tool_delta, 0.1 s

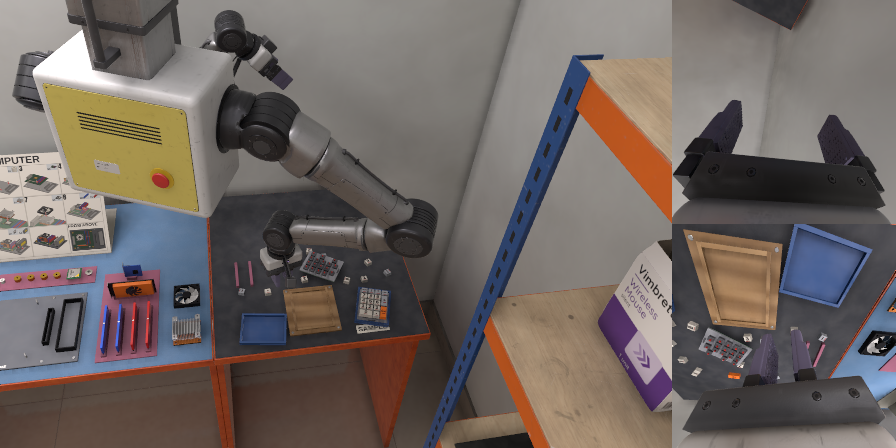R -66 1164 983, 0 100 0, -89 0 -47, 20. L -101 781 1352, 61 74 28, -43 1 90, 94. Base. Camera 1298, 5 70 71, 100 -7 0

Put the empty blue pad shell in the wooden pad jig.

R502519533500500454500 L500500500 B500500500
